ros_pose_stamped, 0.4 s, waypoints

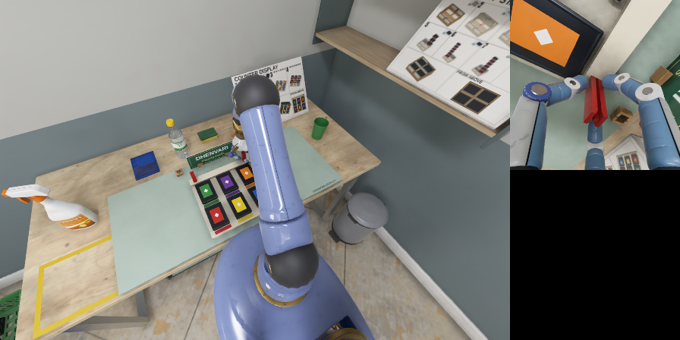R 559 -121 58, 3 1 -100, 100 1 3, 21, tips 0 -18 146, 16 9 147, -16 9 147. Base. Camera 5 116 779, 52 -28 -81, -47 -88 0
pose: {position: {x: 0.5593, y: -0.1211, z: 0.0581}, orientation: {x: 0.702, y: 0.712, z: 0.015, w: 0.008}}
gripper: {position: 0.0207}
thumb: {thumb_x: 0.0000, thumb_y: -0.0178, thumb_z: 0.1461}
index: {index_x: 0.0160, index_y: 0.0094, index_z: 0.1473}
middle: {middle_x: -0.0161, middle_y: 0.0095, middle_z: 0.1471}
base: {forward: 0.0000, left: 0.0000, turn_left: 0.000}

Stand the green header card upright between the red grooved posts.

pose: {position: {x: 0.5593, y: -0.1211, z: 0.0582}, orientation: {x: 0.702, y: 0.712, z: 0.015, w: 0.008}}
gripper: {position: 0.0307}
thumb: {thumb_x: 0.0000, thumb_y: -0.0228, thumb_z: 0.1461}
index: {index_x: 0.0204, index_y: 0.0121, index_z: 0.1463}
middle: {middle_x: -0.0205, middle_y: 0.0122, middle_z: 0.1462}
